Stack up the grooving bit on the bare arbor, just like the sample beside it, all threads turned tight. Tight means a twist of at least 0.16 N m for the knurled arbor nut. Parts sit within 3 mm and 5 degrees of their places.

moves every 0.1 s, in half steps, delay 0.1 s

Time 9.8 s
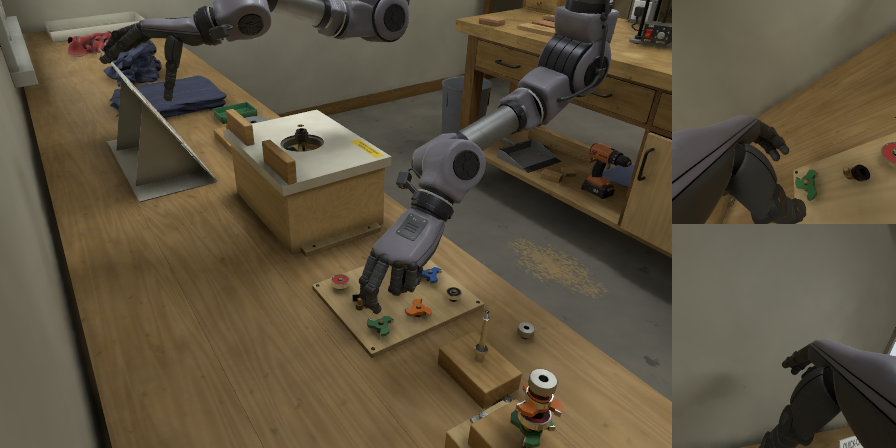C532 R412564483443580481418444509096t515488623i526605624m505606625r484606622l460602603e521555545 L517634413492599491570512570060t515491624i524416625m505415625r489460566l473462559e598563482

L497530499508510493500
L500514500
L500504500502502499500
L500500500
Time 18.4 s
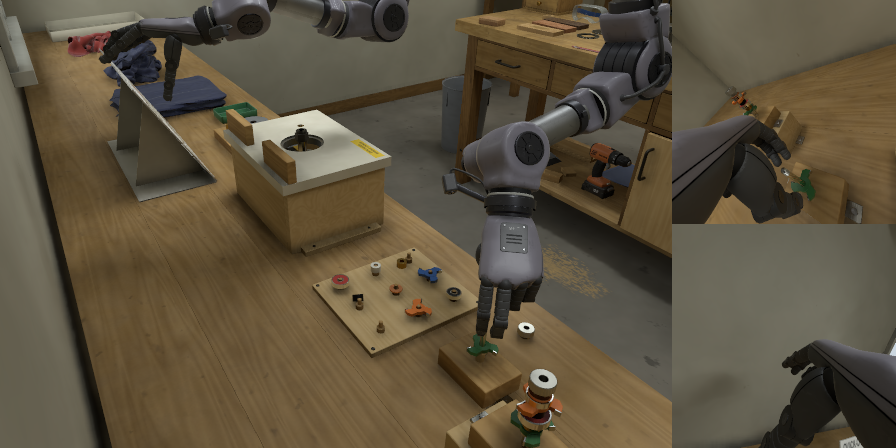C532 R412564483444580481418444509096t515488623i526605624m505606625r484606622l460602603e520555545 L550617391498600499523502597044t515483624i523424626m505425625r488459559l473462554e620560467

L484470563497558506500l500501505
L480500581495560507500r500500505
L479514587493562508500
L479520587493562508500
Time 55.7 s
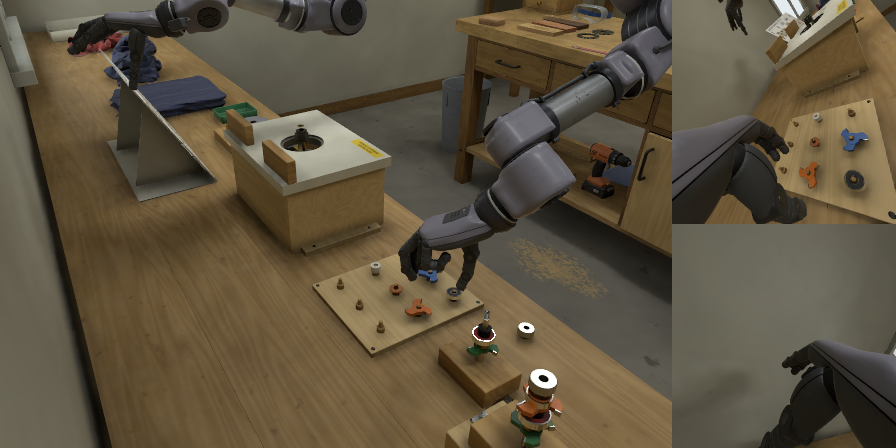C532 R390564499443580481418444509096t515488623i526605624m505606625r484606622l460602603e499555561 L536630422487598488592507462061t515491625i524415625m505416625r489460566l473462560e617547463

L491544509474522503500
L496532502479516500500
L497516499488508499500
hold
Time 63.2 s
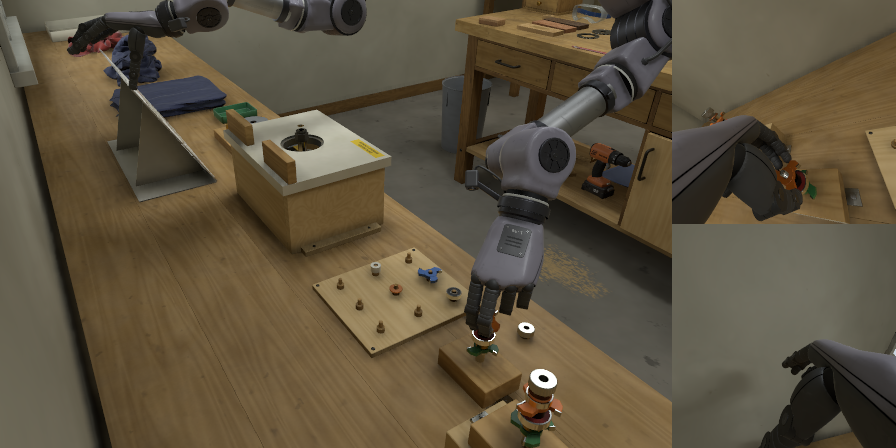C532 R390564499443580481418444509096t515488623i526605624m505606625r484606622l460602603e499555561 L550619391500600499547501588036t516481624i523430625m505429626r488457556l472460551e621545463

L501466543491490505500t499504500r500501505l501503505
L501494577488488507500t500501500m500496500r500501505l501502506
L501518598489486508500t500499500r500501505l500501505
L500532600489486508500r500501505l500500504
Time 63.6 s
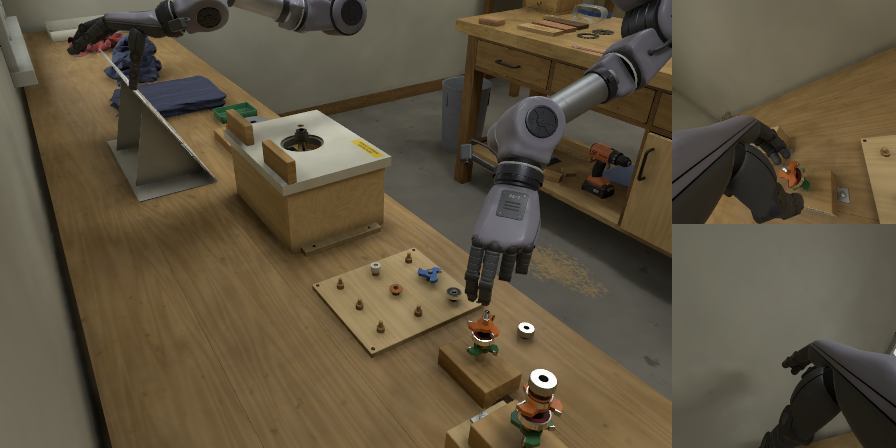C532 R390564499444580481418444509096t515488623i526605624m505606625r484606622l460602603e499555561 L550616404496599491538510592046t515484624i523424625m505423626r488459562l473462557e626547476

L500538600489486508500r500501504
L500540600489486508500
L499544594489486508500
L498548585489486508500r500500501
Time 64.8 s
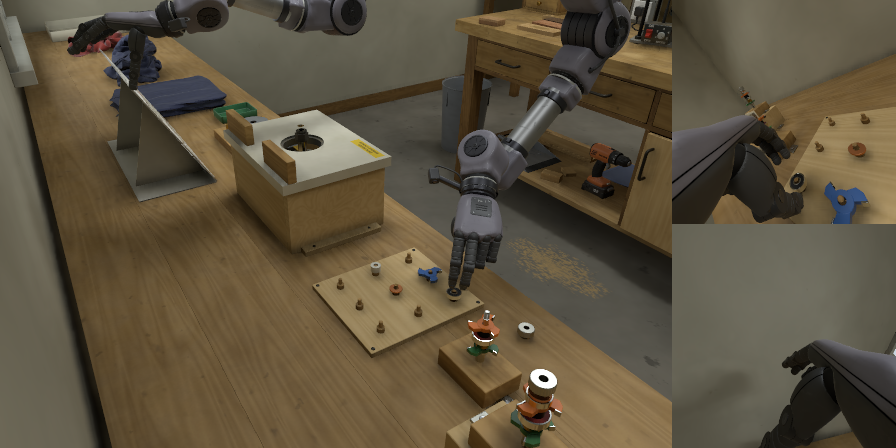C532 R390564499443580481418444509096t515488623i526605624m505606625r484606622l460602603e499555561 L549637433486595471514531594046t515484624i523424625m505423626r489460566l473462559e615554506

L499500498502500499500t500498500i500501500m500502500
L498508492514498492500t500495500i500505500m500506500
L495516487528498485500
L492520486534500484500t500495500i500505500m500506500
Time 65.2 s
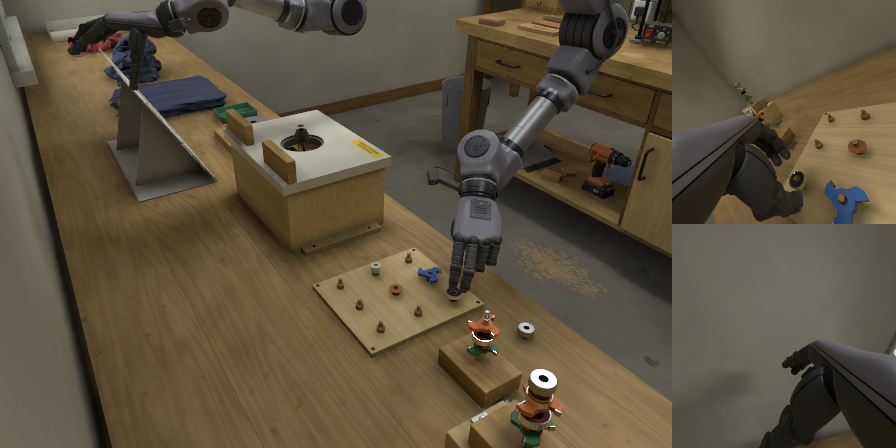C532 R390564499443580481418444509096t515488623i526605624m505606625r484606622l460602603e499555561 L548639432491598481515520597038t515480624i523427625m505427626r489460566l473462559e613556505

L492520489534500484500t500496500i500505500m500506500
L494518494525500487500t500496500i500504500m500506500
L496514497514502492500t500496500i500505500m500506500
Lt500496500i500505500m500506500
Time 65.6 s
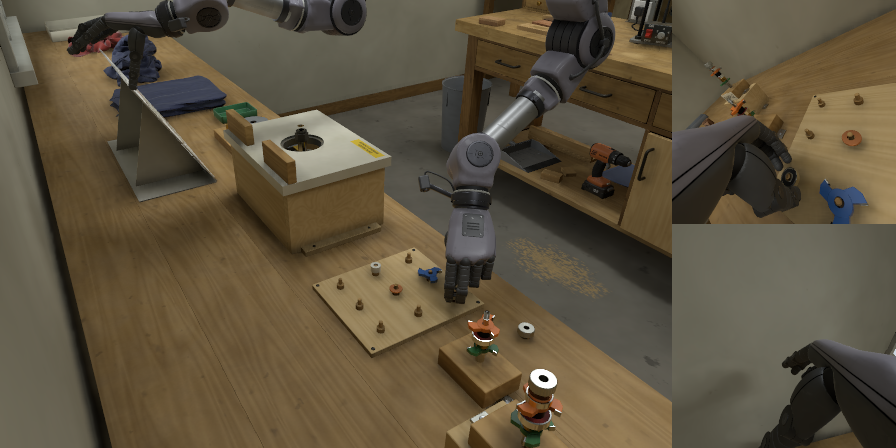C532 R390564499443580481418444509096t515488623i526605624m505606625r484606622l460602603e499555561 L547643431500600499517501599027t515476624i522432625m505434626r489460566l473462559e608558502

Lt500496500i500505500m500506500
Lt500495500i500505500m500506500
Lt499500500i500505500m500501499
Lt500497499i500501500m500502499
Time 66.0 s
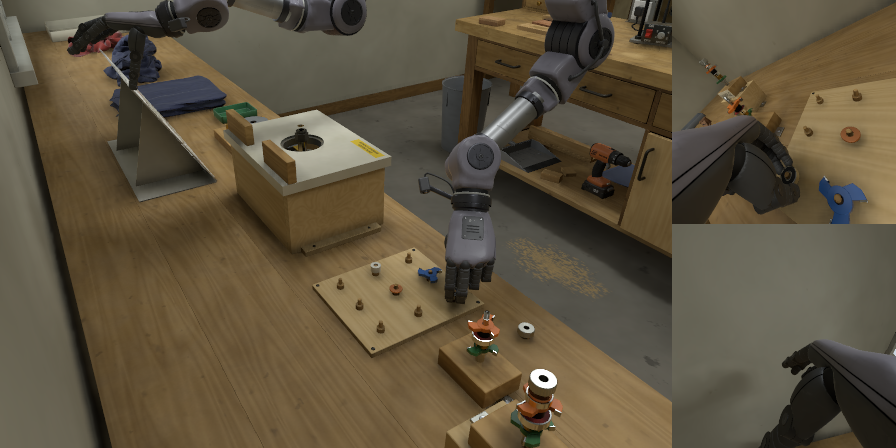C532 R390564499443580481418444509096t515488623i526605624m505606625r484606622l460602603e499555561 L548643431500600500517500599021t515474625i522437626m505439626r489460566l473462559e608558502

Lt501490498i500503499m500505498r500500498l500500499
Lt502484496i500505498m500508497r500500497l500500497
Li500506498
Lt501485496i499508498m500508497r500500497
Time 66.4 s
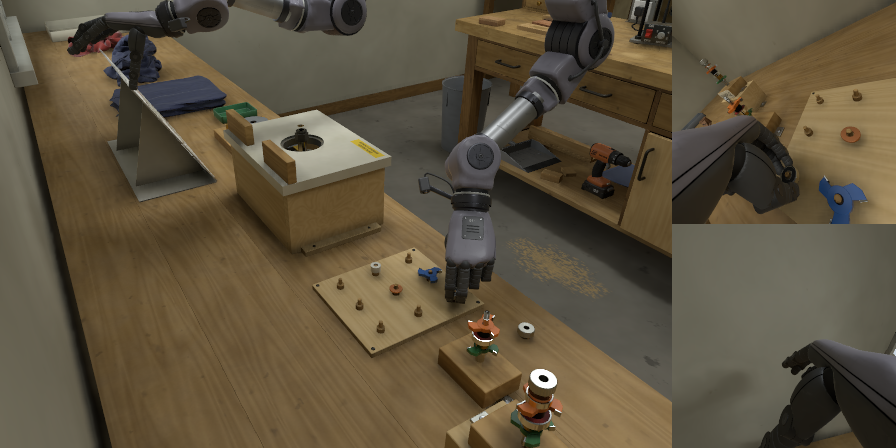C532 R390564499443580481418444509096t515488623i526605624m505606625r484606622l460602603e499555561 L548644431500600500517500599018t516471624i522437625m505440626r489460564l473462557e608558502

Lr500500497l500500498
L500498500t501485496m500509497l500500498
L500490500r500500497l500500498
L500476500t501484495i499508497l500499498
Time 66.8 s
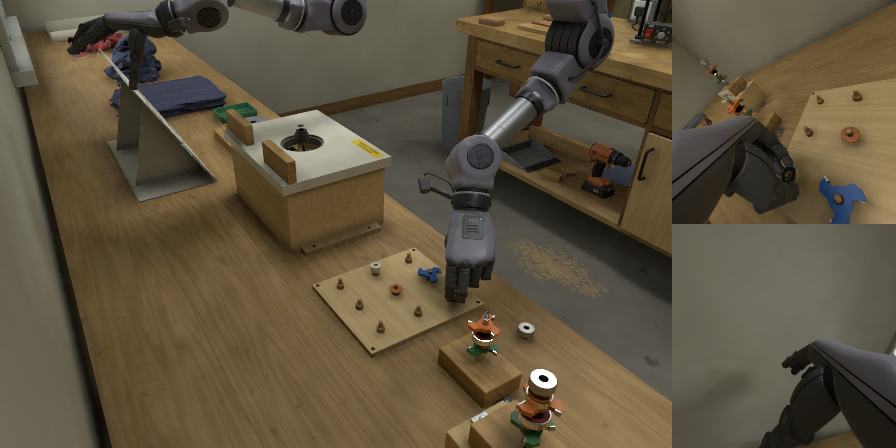C532 R390564499443580481418444509096t515488623i526605624m505606625r484606622l460602603e499555561 L548643431500600500517500599018t515472624i522437626m505440626r489460560l473462554e608558502

L499458498500506500500r500499497l500499498
L500442491500514500500t501483495i499509497r500499497l500499498
L503426476500520500500
L503418460500524500500
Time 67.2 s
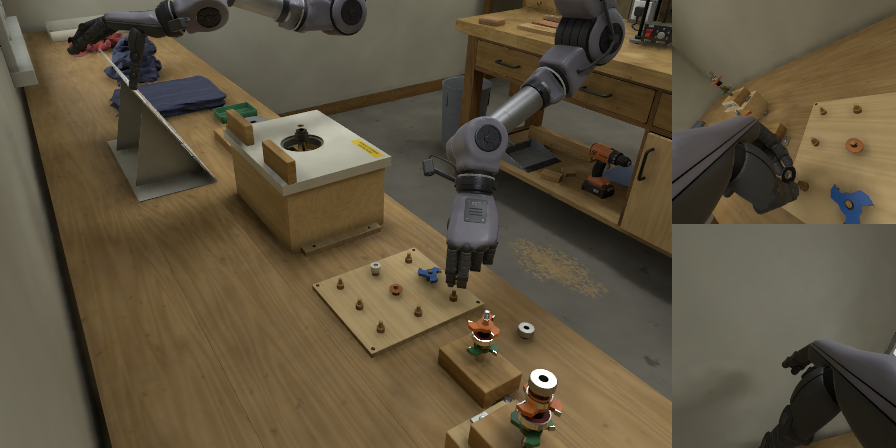C532 R390564499443580481418444509096t515488623i526605624m505606625r484606622l460602603e499555561 L548631429500600500526500597018t515471624i522438625m505440626r488459557l473461552e615555500

L503420446500526500500m500509496r500499499l500499499
L502428437500526500500
L505448425502526499500
L504464411500528500500
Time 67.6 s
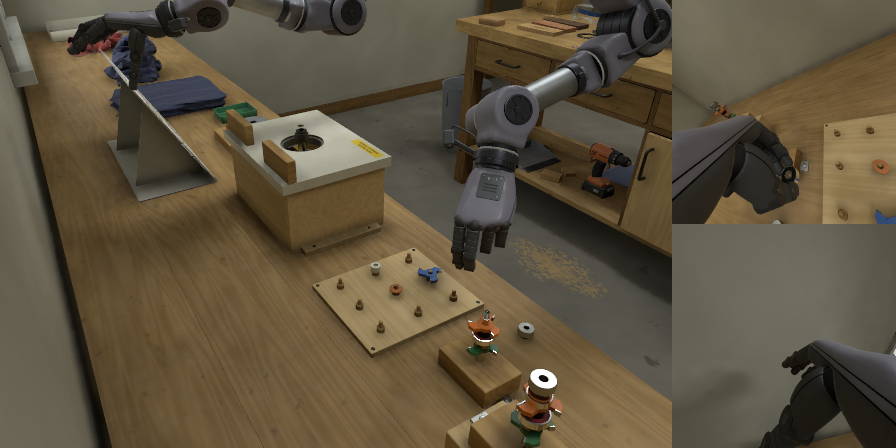C532 R390564499444580481418444509096t515488623i526605624m505606625r484606622l460602603e499555561 L549616415500600500544500590018t515471624i522438625m505440626r488458556l472460551e626548481

L505480404500528500500
L506494406500526500500
L504502418500520500500
L502504437500516500500
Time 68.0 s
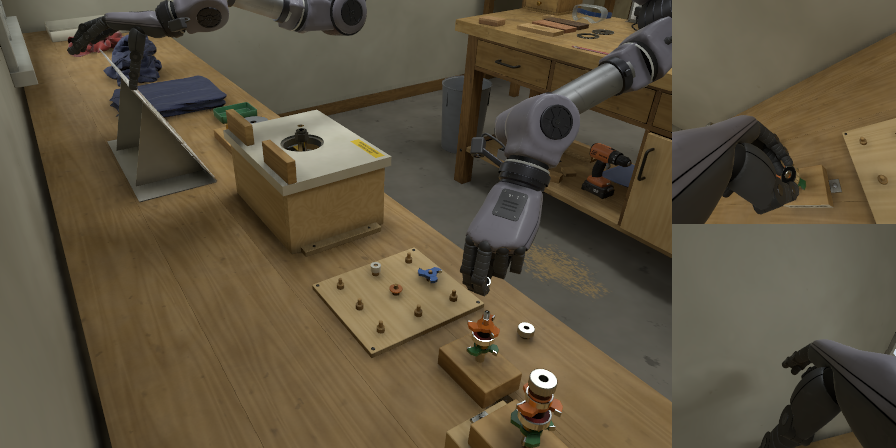C532 R390564499443580481418444509096t515488623i526605624m505606625r484606622l460602603e499555561 L549613396500600501560500580018t515471624i522438625m505440626r488458556l472460551e628539460

L501510461
L501512481
L501510497498500501500
hold
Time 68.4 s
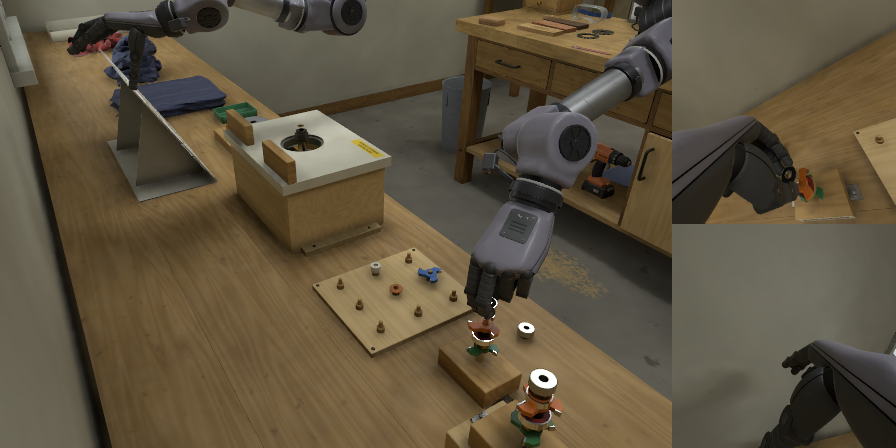C532 R390564499443580481418444509096t515488623i526605624m505606625r484606622l460602603e499555561 L550616390500600500563500577018t515471624i522438625m505440626r488458556l472460551e625539457

hold
hold
hold
L502504499
L503508496
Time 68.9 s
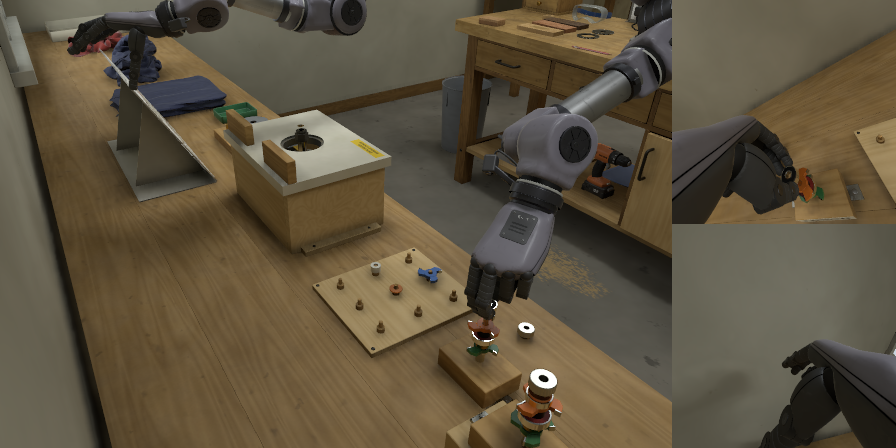C532 R390564499443580481418444509096t515488623i526605624m505606625r484606622l460602603e499555561 L550616390500600500563500577018t515471624i522438625m505440626r488458556l472460551e625540458

L503510496
L502510499
L500510500
L500510500
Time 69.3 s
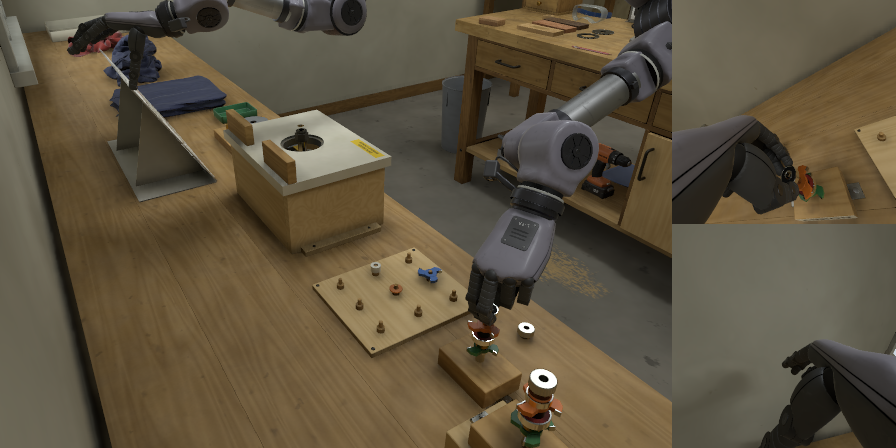C532 R390564499443580481418444509096t515488623i526605624m505606625r484606622l460602603e499555561 L550618390500600500563500577018t515471624i522438625m505440626r488458556l472460551e624541458

L500510500
L500510500
L500510500
L500510500
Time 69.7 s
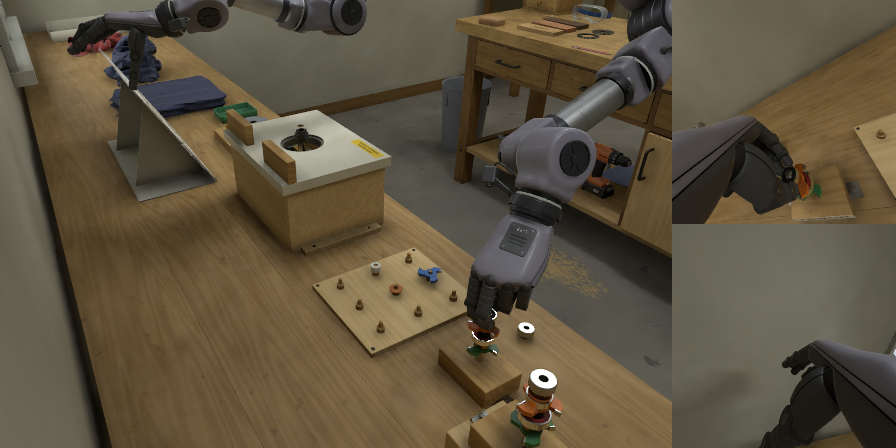C532 R390564499443580481418444509096t515488623i526605624m505606625r484606622l460602603e499555561 L550620390500600500563500577018t515471624i522438625m505440626r488458556l472460551e622542460

L502510499
L502510499
Lt502484496r500499500
L500502500
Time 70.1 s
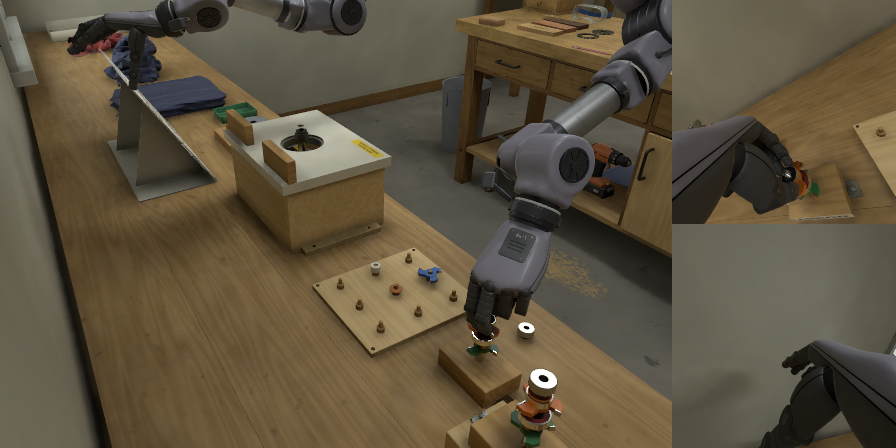C532 R390564499443580481418444509096t515488623i526605624m505606625r484606622l460602603e499555561 L550622390500600500563500577018t515472624i522438625m505440626r488458556l472460551e621544460

hold
hold
Lt501491498i500504499m500504498
L500498500t500500499i500499500m500500501
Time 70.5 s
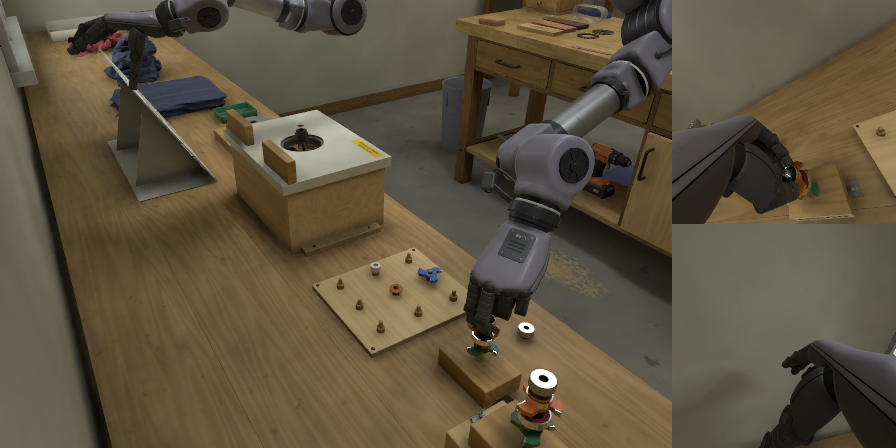C532 R390564499443580481418444509096t515488623i526605624m505606625r484606622l460602603e499555561 L550622390500600500563500577018t516472625i522438625m505441626r488457556l472460551e621544460

Lt500501500m500499500
L500496500i500499500
L500490500t500501500m500499499
L500484500i500499500
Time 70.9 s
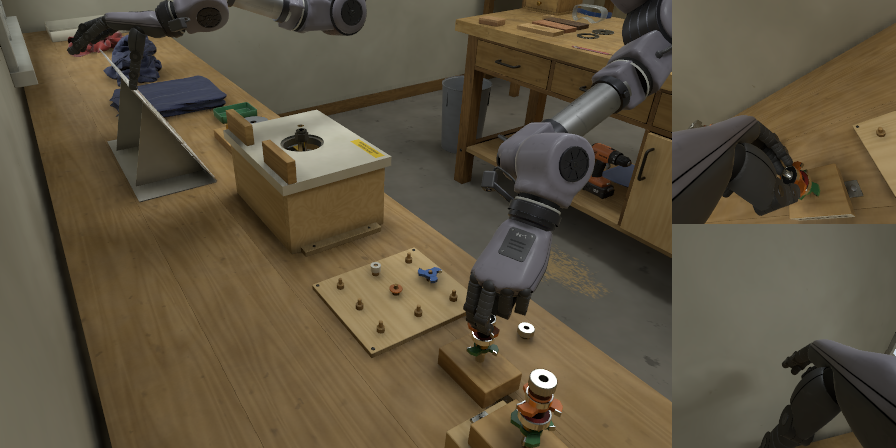C532 R390564499443580481418444509096t515488623i526605624m505606625r484606622l460602603e499555561 L550621390500600500563500577022t516474625i522436625m505439626r488457556l472460551e622543460

L500474500t500504500i500495500m500495500
L500468500m500492500r500502504l500501504
L500470500t500502500r500501505
L500482500t500499500r500501505l500501505
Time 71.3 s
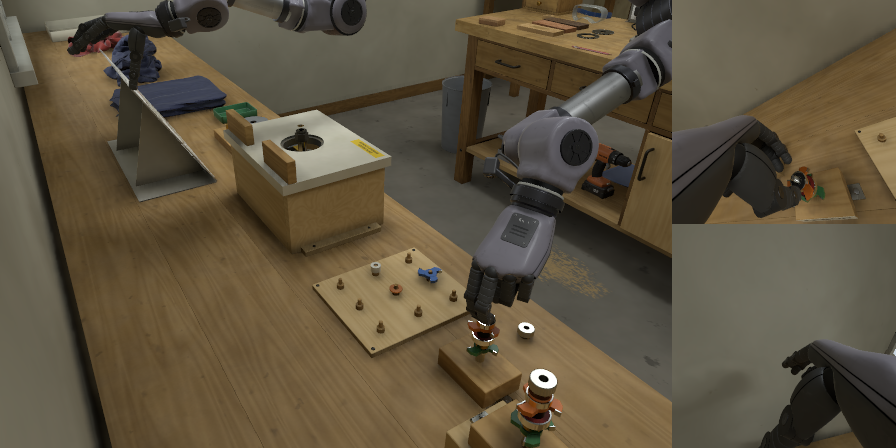C532 R390564499443580481418444509096t515488623i526605624m505606625r484606622l460602603e499555561 L550615390500600500563500577031t516477625i522431625m505432626r488458559l473461554e626539457

L500492500r500501505l500501504
Lr500501505l500501504
Lt499499500r500501504
L500500500
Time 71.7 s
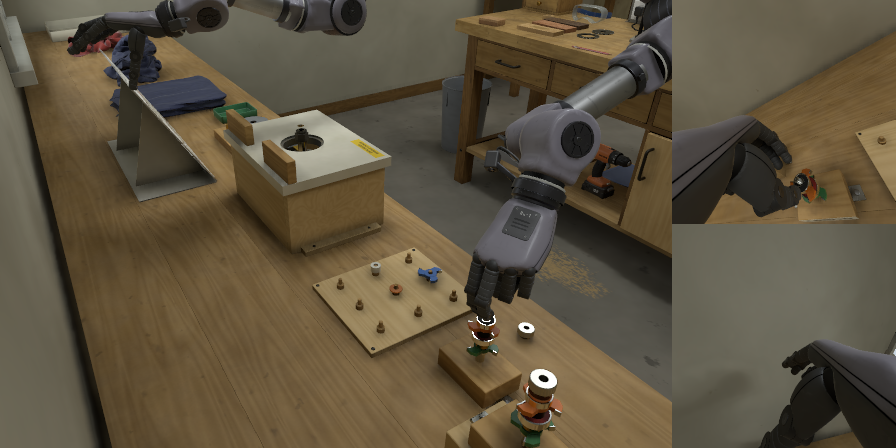C532 R390564499443580481418444509096t515488623i526605624m505606625r484606622l460602603e499555561 L550614390500600500563500577030t516476625i522431626m505431626r489459565l473462559e626538456

Lr500501501
Lt500504501i501494501m500504497
Lt500515502i502483503m500517486
Lt500527501i503472501m500524469
Lt500531498i503471498m500521460
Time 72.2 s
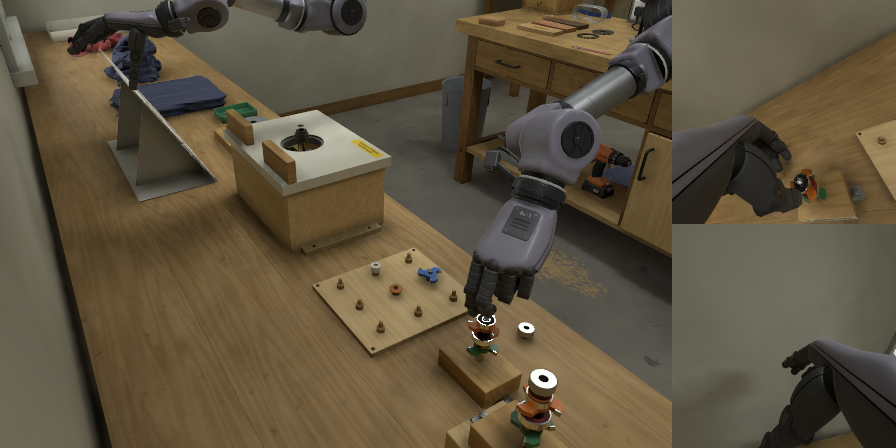C532 R390564499443580481418444509096t515488623i526605624m505606625r484606622l460602603e499555561 L550614390500600500563500577043t515489627i524414628m505447611r489460566l473462559e626538456

Lt500523496m500508467
Lm500500481
Lm500500491
Lm500501495
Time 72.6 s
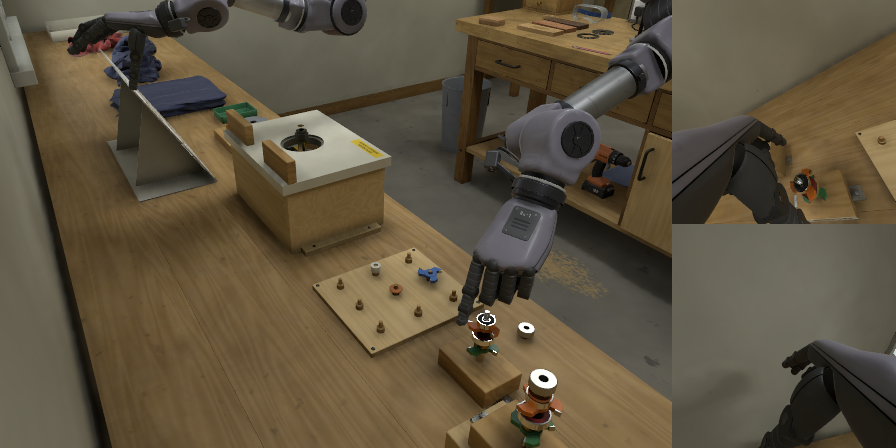C532 R390564499443580481418444509096t515488623i526605624m505606625r484606622l460602603e499555561 L550614390500600500563500577070t515511623i526397625m505455577r489460566l473462559e626538456

Lt500497501i500501500
L495502512497506499500t501490501i500504500
L486506528496512500500t500487501i499506500
L477514546494518501500t500487499i499506499
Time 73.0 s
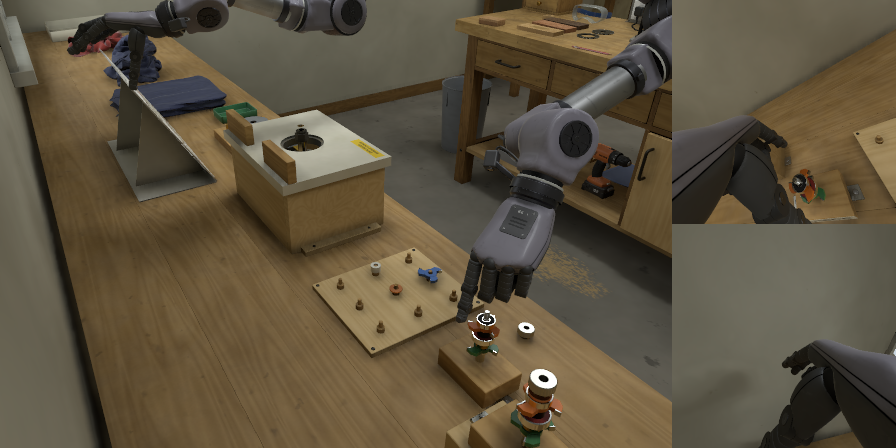C532 R390564499443580481418444509096t515488623i526605624m505606625r484606622l460602603e499555561 L549614393500600498567501575058t515503624i525403627m505456574r489460566l473462559e626539459

L469518560489522501500t500489493i500505498
L463522575488524502500t500489489i499506497
L459524584488526502500t500489486i499508494
L457524585488526499500t500489490i499510490
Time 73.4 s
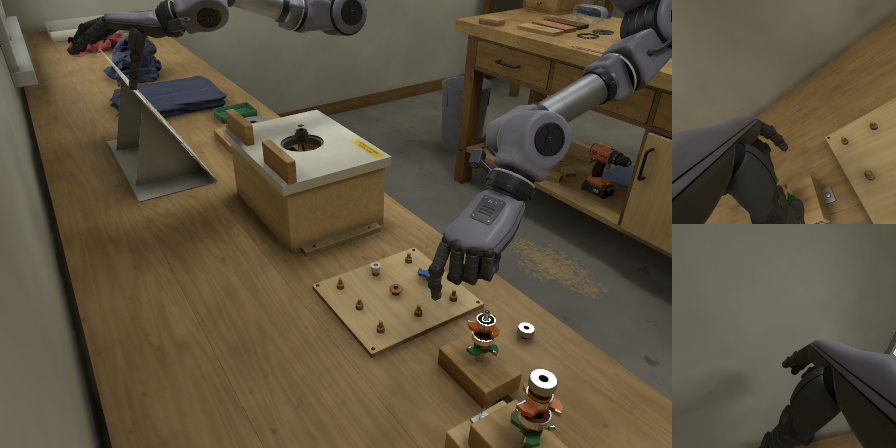C532 R390564499443580481418444509096t515488623i526605624m505606625r484606622l460602603e499555561 L541619408498599490579508561039t515488614i524412623m505456574r489460566l473462559e624547473

L457524585488526499500t500496495i499510487
L456524583488526499500t500497498i499509489
L459524584487524498500t500497499i500504497
L458530582487524498500t500493499i500500502m500500499r500500499
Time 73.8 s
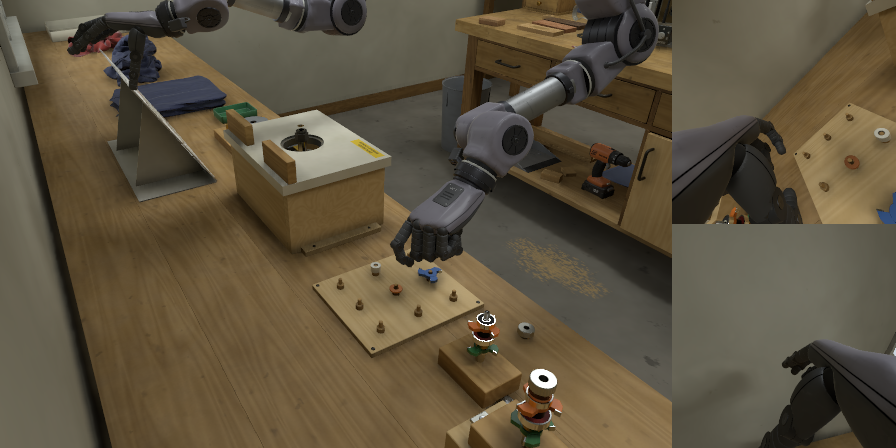C532 R390564499443580481418444509096t515488623i526605624m505606625r484606622l460602603e499555561 L532624425496598480589512544027t515482608i524424610m505456574r489460566l473462559e616555492

L458538577487526498500t500498500i500502499m500501500r500499500
L467548557487526498500t500499500i500501498m500501500
L479552532489524497500t501497499i500504497m500500498r500500498l500500498
L490546510489522497500t500502500i500501499m500500499r500501500l500500499
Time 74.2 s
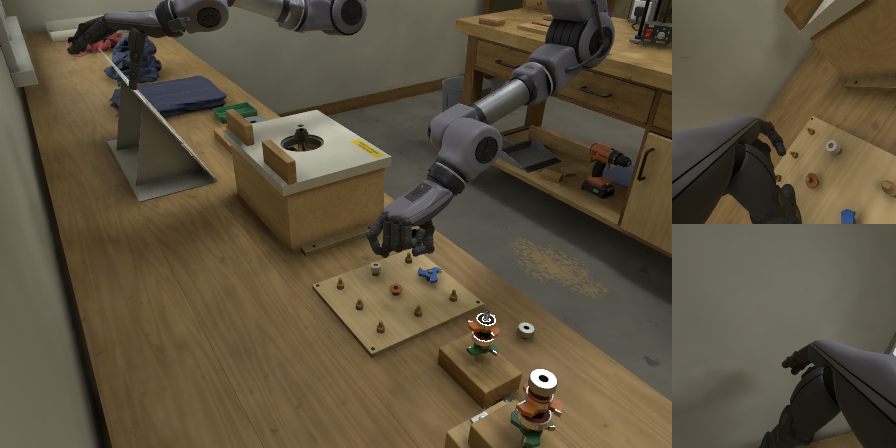C532 R390564499443580481418444509096t515488623i526605624m505606625r484606622l460602603e499555561 L524634438494596472596513525022t515478608i523426610m505457574r489459565l473462559e607558504

L496534500491518496500t500501500i500503499m500499500l500500501
L499520498495510498500t500503501i500501500m500500502
L501506497
L502500499500502500500
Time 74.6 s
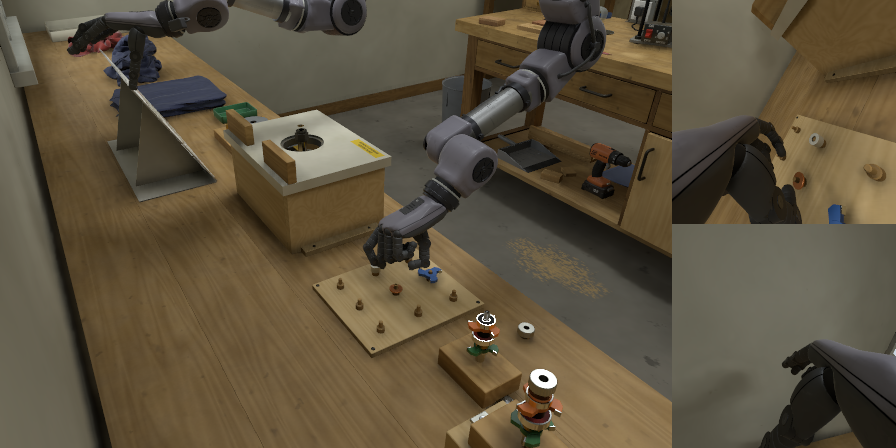C532 R390564499443580481418444509096t515488623i526605624m505606625r484606622l460602603e499555561 L524639438493594468598513517023t516480608i523428609m505457574r489460566l473462560e605559503

hold
hold
L498514492516500496500t500499500
L496526484532500492500t500495500i500504500
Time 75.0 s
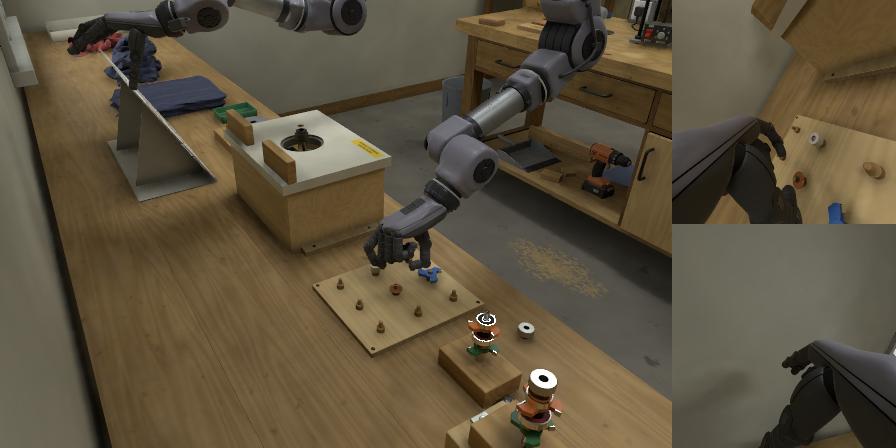C532 R390564500443580481418444509096t515488623i526605624m505606625r484606622l460602603e499555561 L524640438494596473598511516023t516480609i523428609m505457575r489460566l473462560e604559500

L493526479538500491500t500497500i500502500m500500499r500499500l500500499
L496528484538500491500t500495499i500504499m500500497r500499498l500500498
L498524488527500495500t500499500i500502500m500499500r500500501l500501500
L498518492515498499500t500501500m500500501r500500501l500500501
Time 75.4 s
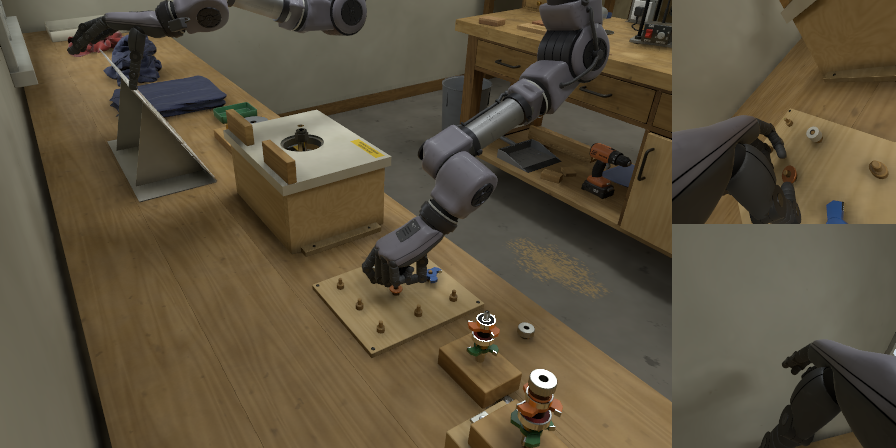C532 R390564499443580481418444509096t515488623i526605624m505606625r484606622l460602603e499555561 L523646434500600497598501518016t516475608i523431609m505457573r489460565l473462558e600560487

L500510500506500499500t500498499i500504499m500500499r500500499l500500499
L500504500502500499500t499500500i500500501m500500501r500500501l500499500
Lt500498499i500503499m500500499r500500499
Lt500501501i500498501m500500501r500500501l500500501
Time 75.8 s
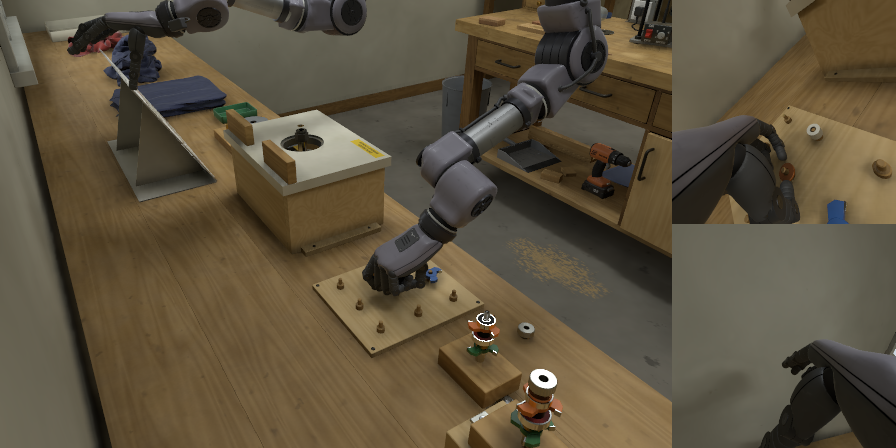C532 R390564499443580481418444509096t515488623i526605624m505606625r484606622l460602603e499555561 L523647434500600500598500518015t515475608i523433609m505456574r489460565l473462559e599561485

Lt500499500i500501500
Lt500496501i500504501m500500501
hold
Lt500496500i499505500
Lt500497500i499505500
Lt500502500i500501500
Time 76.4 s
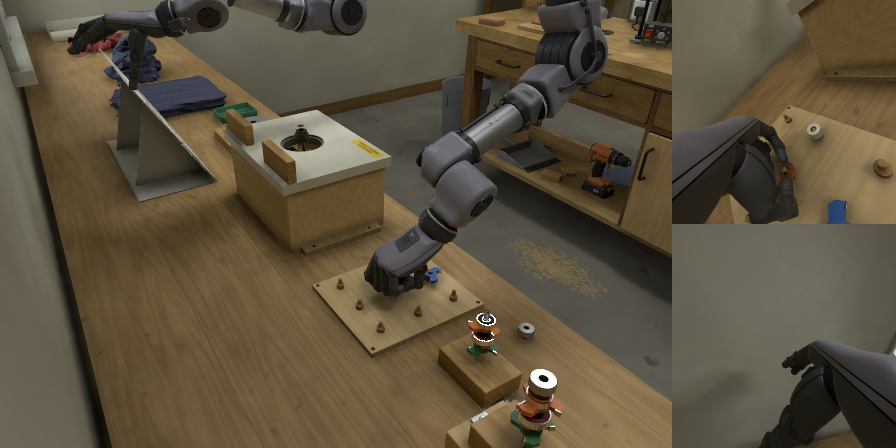C532 R390564499443580481418444509096t515488623i526605624m505606625r484606622l460602603e499555561 L523647434500600500598500518009t515471609i522438610m505456574r489460566l473462559e599561485

Lt501500499i500502499m500500499
Lt501498498i500503497m500500497r500500497l500500497
hold
Lt500496499i500504499m500500497r500500497
